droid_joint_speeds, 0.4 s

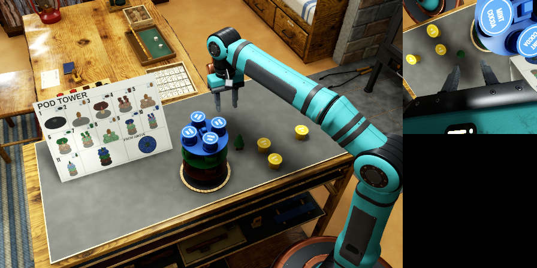R joints -12 1 84 5 104 28, 614 136 242, -17 5 -98, 26 97 1, 48. Camera -93 673 1097, 57 -35 -75, -55 -84 -2

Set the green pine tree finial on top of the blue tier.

[0.20, 0.03, 0.37, 0.09, -0.16, -0.03, 0.57]
